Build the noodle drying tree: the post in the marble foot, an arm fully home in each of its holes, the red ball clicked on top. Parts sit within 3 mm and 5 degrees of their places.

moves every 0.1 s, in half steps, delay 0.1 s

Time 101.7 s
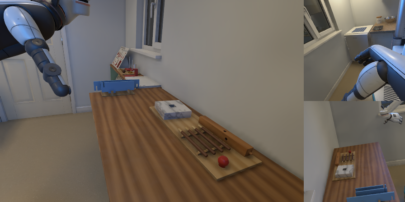C521 R449518299538568437416498446136t521485675i530648677m506649678r482650673l460647646e367425332

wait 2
Ri501500500m501500500r500485502l500497502
Ri503500500m502500500r501441491l502469509
Ri503500500m503500500r502417458l509424494
Rr503432425l510415454
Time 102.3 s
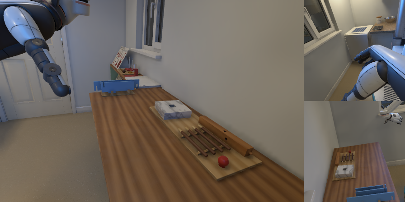C521 R449518299538568437416498446136t521485675i532648677m507649678r483605669l462624654e367425332

Rr502471436l506448436
Rr501495468l501487452
Rl500502483
Rr501500497l501500495
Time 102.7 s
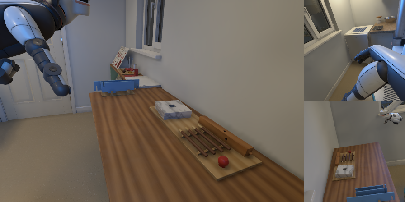C521 R449517299538568437416498447136t521484675i533648677m509649678r485557596l469554590e367425332

Rl501500497 B504498500
Rl501500497 B513492500
B525485500
R506502499i501500500l500501498 B536479501
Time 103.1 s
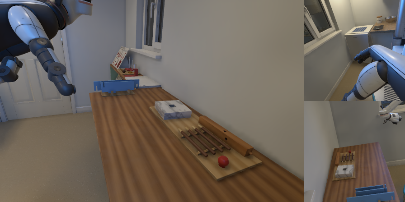C521 R455517299539568437416499446136t521484675i533648677m509649678r486557594l470554586e373425332

B544474501
B549470500
B550470500
B547472501
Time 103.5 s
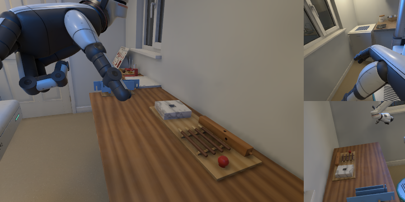C521 R480518297539568437416498446136t521484675i534648677m509649678r486557594l469555585e398425330

B543474501
B535479500
B524486500
B511493500
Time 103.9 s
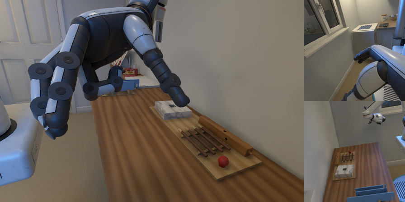C521 R497518296538568437416498446136t521484675i534648677m509649678r486557594l469555585e414425329

hold
hold
hold
hold
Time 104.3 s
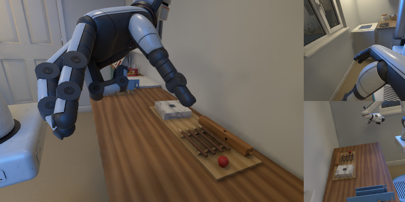C521 R498517296539568437416498446136t521484675i534648677m509649678r486557594l469555585e417425329

hold
hold
R508504521502488504500t500501500i500497501m500499500
R517512548503476508500t500506501i500490501m500493500
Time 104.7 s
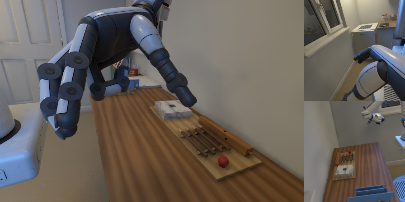C521 R499518297539568438416498445136t521484675i534648677m509649678r486557594l470555585e417425329

R525518573505462513500t500511501i500486501m500488500
R531522590505452515500t500514501i500489500m500488500
R534524600504446517500t500506500i500497499m500495500
R534526604504444517500t500505500i500498500m500495500
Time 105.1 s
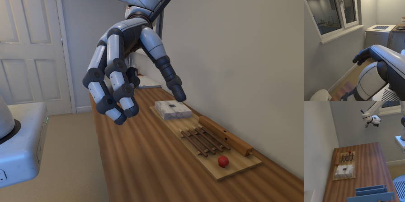C521 R505522315549574453437492423115t522498677i534633678m509636678r486557594l470555585e416425331

R535526606506442517500t500503500m500498500
R537526606506442517500t500509501i500495501m500495500r499501497l501501497
R539526607504442519500t500502500i500499500m500499500r499500500l501500500
R539526607504444521500t500498500i500501500m500499500r500500501
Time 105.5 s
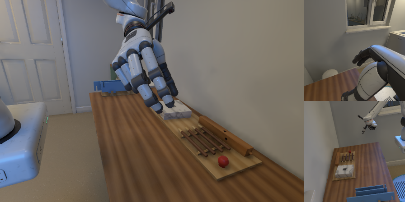C521 R514529340553581476476488404106t522504677i534630679m509632678r486557592l470556583e416425335

R539526609504446521500
R537524608504446521500
R537524606502446522500
R539526609502448522500
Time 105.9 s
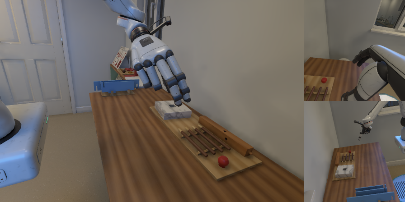C521 R521535365545589496517487402110t521501677i534632678m509632678r486557594l470555585e419427340

R541526611500448522500
R539526613498446522500
R537528610498444520500
R537530612498444520500
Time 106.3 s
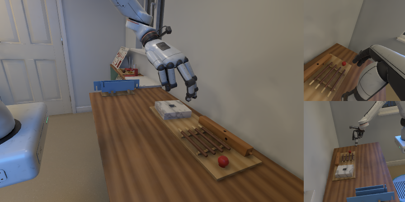C521 R529542390527596507555491417110t522501677i534632678m509632678r486557594l470555585e426430347

R535532612498444520500
R533532612496442520500
R533534612494440519500
R535536612494440519500
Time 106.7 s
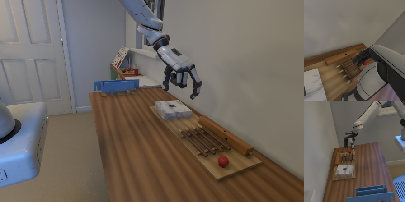C521 R535550416507599509585499448110t522501677i534632678m509632678r486557594l470555585e434436357

R535540610494440519500
R534538604494440519500
R530538598496440520500
R529538591500442518500
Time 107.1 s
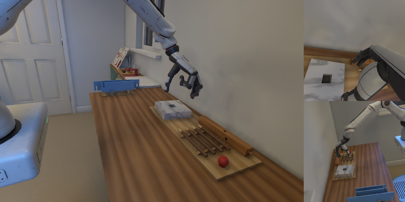C521 R541559440487599500599512491110t522501677i534632678m509632678r486557594l470555585e446449369

R523536575503450514500
R516536560505456513500
R510536539505470509500
R507538513506488503500
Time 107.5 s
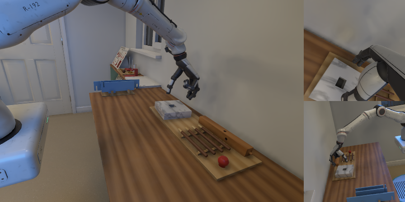C521 R544567455477597491593525527110t522501677i534632678m509632678r486557594l470555585e457466377

R502526498
hold
hold
R502498498
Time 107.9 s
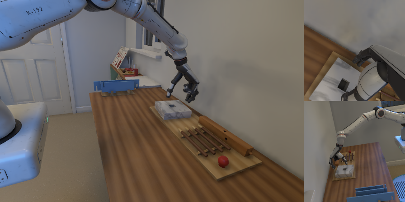C521 R544572456477597493592524529110t522501677i534632678m509632678r486557594l470555585e459470378

hold
hold
R502512496
R508532499
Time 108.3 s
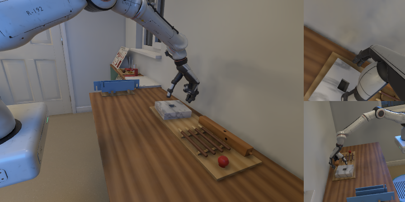C521 R545572457477597493593524529110t522501677i534632678m509632678r486557594l470555585e459470378

R506544499
R500540496
R490526495
R481512492
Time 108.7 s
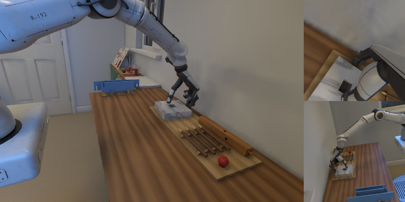C521 R545581456477597493592524529110t522501677i534632678m509632678r486557594l470555585e461475379

R475504489
R475498489
R475498489
R471498489
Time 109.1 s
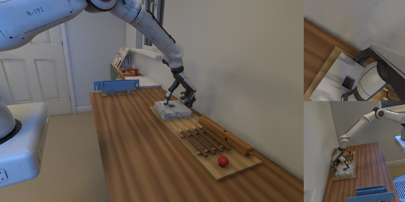C521 R541582455478597493593523529114t522501677i534636678m509636678r486557594l470555585e459471379

R467500489i499494500m500494500
R467500489i499490501m500491501
R467500487i499489501m500489501
R469498489i499490501m500489500
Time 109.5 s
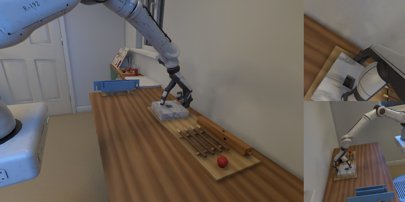C521 R536582453478597493593523530115t522500677i534636677m509637678r486557594l470555585e456466378

R477498492i499491501m500490500
Ri499491501m500489500
R492498495i500492501
hold
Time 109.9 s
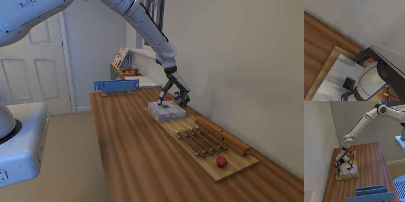C521 R533583452478597493593523530111t522500677i533632678m509633678r486557594l470555585e454463377

Rm500491500
hold
Rm500492499
Ri499495501
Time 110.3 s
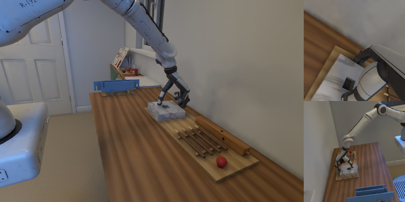C521 R532583452477597493593524530109t522500677i534630678m509632678r486557594l470555585e454463377

hold
Ri499496500
Ri499497500m500494500
R498492498t500503500i500501500m500497500
R506474501t500509500i500502500m500499500
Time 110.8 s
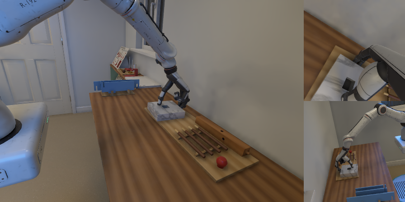C521 R532583452477597493593524529108t522500677i533629678m509630678r486557594l470555585e454463377

R516458504t500511500i500502500m499500500
R520452502t500511500m500501500
R525458492502500500500t500510500
R539466472508498503500t499510500i500501500
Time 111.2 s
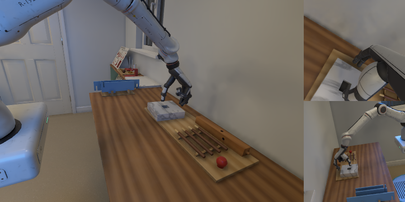C521 R535575453477597493593524529098t522512677i533632678m509630678r486557594l470555585e454462376

R552474447512496505500t499509500
R566478420520494504500t500509500i500501500
R572482405524492502500t500508500i500501500
R575486399524496500500t500507500
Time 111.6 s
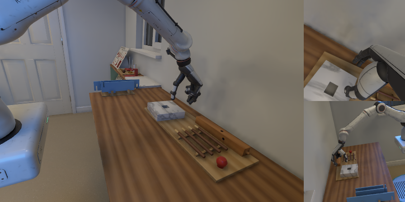C521 R546570443475597500591524534087t521523677i533632678m509630678r486557594l470555585e459460368

R575486399522498498500t500496500m500499500
R573490397520500498500t500504499i500495500m500493500r500500498l500501498
R573496395522502498500t500499500i500498500m500497500r499500500l500501500
R573500395524500498500t500506500i500494500m500493500r500500501l500500501
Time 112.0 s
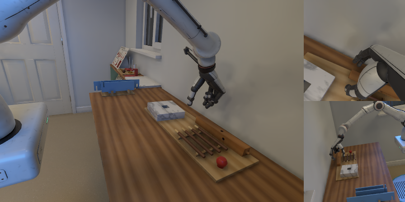C521 R563567422475596515590517541082t521526677i533632678m509628678r486557593l470555584e466458354

R569504396526500499500t500499500i500490500m500490500r500500501l500499501
R564506402528500497500t500501500i500490500m500488500
R557510411529500495500i500490500m500488500
R543514432523502494500i500489500m500488500
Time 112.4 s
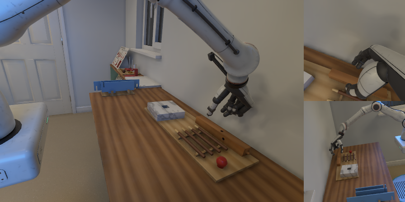C521 R578568401476591533590508544068t521529677i533621678m509616678r486557594l469555585e475464340

R524520458517502496500t500501500i500489500m500488500
R505526488t500502500i500488500m500495500
R496528504t500502500i500494500m500496500
R493516505t500502500i500494500
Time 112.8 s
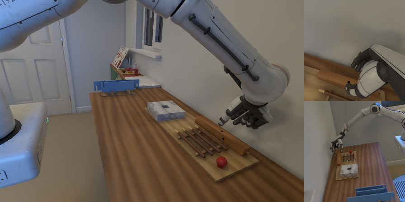C521 R585572392478587545590500544053t521530677i533607678m509603678r486557594l469555585e481471333

Rt500508499i500495499m500495499r500500499l501501499
Rt500499500i500498500m500499500l501500499
Rt500499500i500499500r500500501l501500500
R498498502r500500501
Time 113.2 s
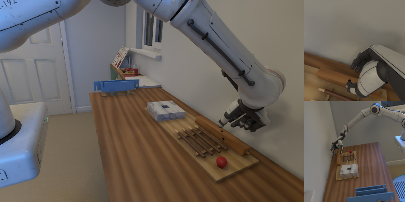C521 R585574392478587545590500544043t521535676i533601678m509599677r486557593l470556584e481472334

hold
R498496502
R496496502
hold
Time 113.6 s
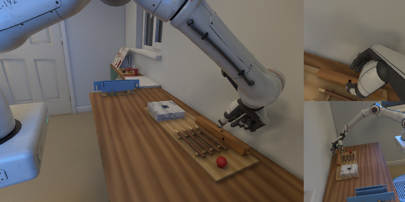C521 R585574392478587545590500544047t521533677i533601678m509600678r486557594l470555585e481472334

hold
R497522506
R495546512
R493554513
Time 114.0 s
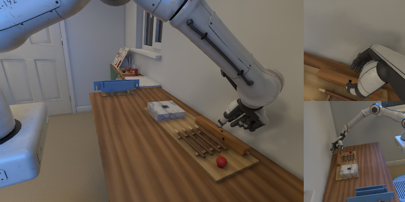C521 R585576393478587545590500544047t521533677i533601678m509600678r486557594l470555585e481472334

R493542511
R493534509
R493528507
R495516506
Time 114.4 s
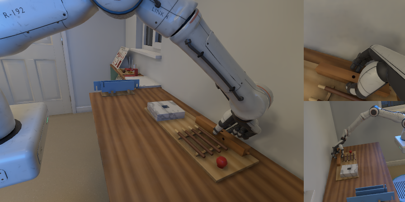C521 R583586396478587545590500544047t521533677i533601678m509600678r486557594l470555585e483478336

R498504502
hold
hold
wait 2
R498498496
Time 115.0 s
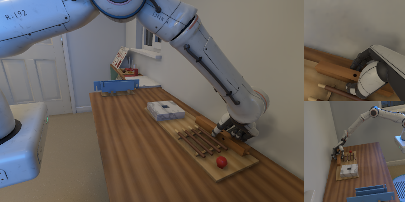C521 R583589397478587545590500544047t521533677i533601678m509600678r486557594l470555585e484479336

hold
hold
hold
Rt500505500i500494500m500495500
hold
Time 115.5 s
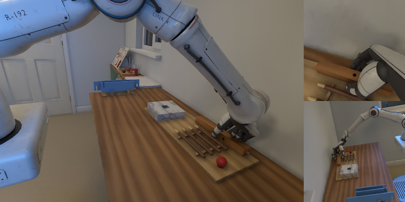C521 R583589396478587545590500544046t521533677i533600678m509600678r486557594l470555585e484479336

Rt500505500i500494500m500495500
Rt500504500i500494500m500495500
Rt500504500i500494500m500495500
Rt500499500i500499500m500495500
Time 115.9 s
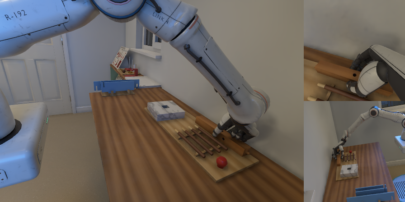C521 R583589396478587545590500544033t521538677i533592679m509593678r486557594l470555585e484479336

Rt500509498i500496499m500497499r500500498l500500499
Rt501519495i499492497m499494497r500500496l500500496
Rt502527492i499488496m499491495r500500496l501500496
Rt502525493m499490496r500500496l501501496
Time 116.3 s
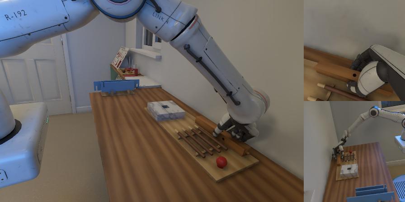C521 R583589396478587545590500544031t521539676i534591678m509592678r486557591l470555582e484479336

Ri498487496m500489496r500500496l501501496
Rr500500496
Rr500501496l500501497
Rr500501496l500501497
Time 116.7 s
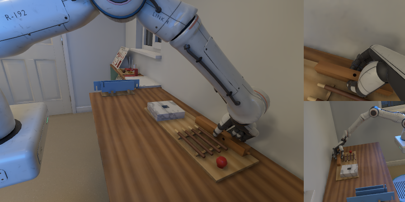C521 R583589396478587545590500544030t521540676i533591678m509592677r486557586l470556578e484479336

hold
R500484500t503525493r499501497l500501497
R500460500
R498440500500500500500r499502498l500501498
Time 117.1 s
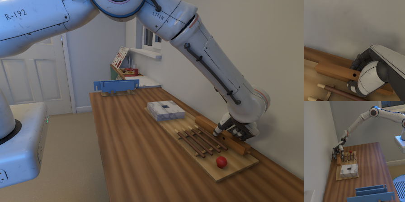C521 R583585396478587545590500544030t521540676i533591678m509592677r486558581l469558574e483477336

R494440501500502504500
R487450507501510514500
R478460514503518526500r500502499l500501499
R468466521502528536500
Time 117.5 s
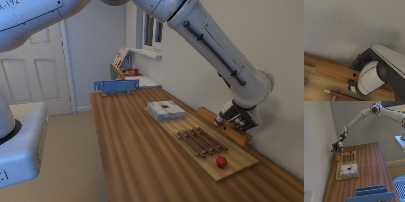C521 R581575397475585547592506539030t521540676i533591678m509592677r486559580l469559573e480471336

R461470524500534544500
R457470528497536548500
R457470530495540550500
R455466532493542552500
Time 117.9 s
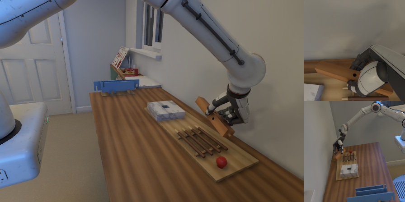C521 R572569403461574555592538513030t521540676i533591678m509592678r486561580l469560572e476466339

R453468531491542551500
R448468533489542551500
R444470535487542551500
R442470536487544553500
